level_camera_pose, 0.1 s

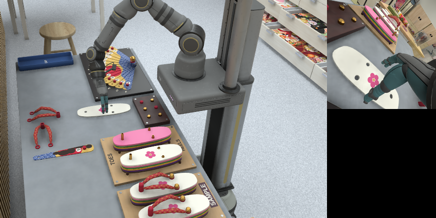R -214 961 1313, 1 100 -1, 25 -1 -97, 81, tips 13 -11 103, 18 89 104, 3 90 105. Base. Camera 984, 3 60 80, 100 -5 0
R447740578501600499525499403081t500500500i500500500m500500500 B500500500

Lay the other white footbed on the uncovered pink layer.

R447746578501600499525499403081i500499501m500499500
